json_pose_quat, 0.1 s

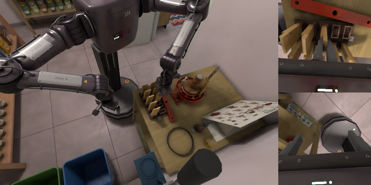R 335 -274 877, 0 0 -100, -89 -45 0, 110. L 467 31 898, 0 0 -100, 94 -34 0, 8. Base. Camera 636 -368 1618, -32 36 -87, 67 74 6
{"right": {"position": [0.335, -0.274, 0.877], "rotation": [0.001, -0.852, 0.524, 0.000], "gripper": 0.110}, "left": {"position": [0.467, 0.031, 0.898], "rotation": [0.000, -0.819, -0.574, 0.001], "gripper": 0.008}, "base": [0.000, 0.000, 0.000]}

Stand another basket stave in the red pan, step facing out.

{"right": {"position": [0.334, -0.274, 0.877], "rotation": [0.001, -0.852, 0.524, -0.001]}, "left": {"position": [0.467, 0.031, 0.902], "rotation": [-0.002, -0.819, -0.574, 0.000], "gripper": 0.000}}
